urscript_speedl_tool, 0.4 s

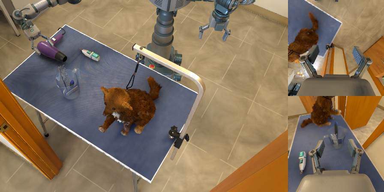R -474 1086 942, 65 37 -67, -72 1 -70, 70. L 348 854 833, 0 100 0, 100 0 -10, 96. Base. Camera 1334, 4 85 52, 100 -5 0

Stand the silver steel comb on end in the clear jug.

speedl(in_tool([0.003, -0.004, 0.001, 0.00, 0.00, 0.00]), a=5) # right
rq_move(70) # right
speedl(in_tool([0.000, 0.000, 0.000, 0.00, 0.00, 0.00]), a=5) # left
rq_move(0) # left
set_base([0.000, 0.000, 0.000])
